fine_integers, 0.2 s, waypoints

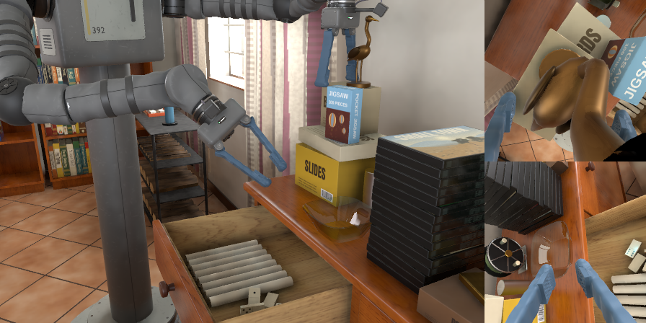R 707 7 857, 69 33 -65, -17 -79 -59, 28. L 637 303 1005, 0 0 -100, 9 -100 0, 124. Camera 1259 -556 1138, -71 63 -31, 66 75 -2
70658,674,85714,-24017,5265,-9012,2800,63670,30318,100533,31375,1343,2,12400

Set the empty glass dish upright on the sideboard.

70252,603,86148,-24046,5227,-8953,2800,63679,30329,100516,31386,1346,-1,12400
